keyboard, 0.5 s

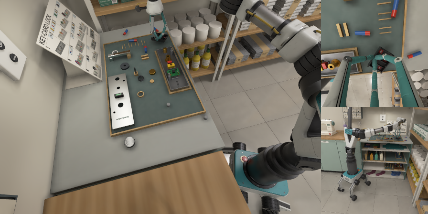R -56 553 816, 0 100 0, 38 0 92, 0, tips 0 -8 199, 4 3 199, -4 3 199. Base. Camera 1466, -6 84 53, 100 7 0

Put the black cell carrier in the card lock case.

> d13 r51 s43 e21 z9
